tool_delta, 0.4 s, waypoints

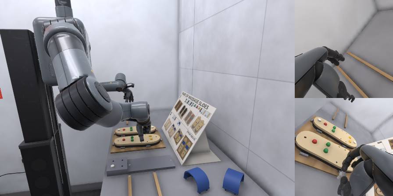R -37 394 761, 0 100 3, 12 -3 99, 3, tips 17 32 107, 25 57 109, 6 45 63, -13 42 57. L -154 321 1217, -1 100 0, -22 0 -98, 96, tips 16 13 122, 29 -106 123, 6 -107 125, -13 -40 67. Base. Camera 479, -1 23 97, 100 3 0

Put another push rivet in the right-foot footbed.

R449608509500501476497t501510496i499490494m500500500r500499500 L500500500500500500500t500500500i501499500m500500500r500500500 B500500500
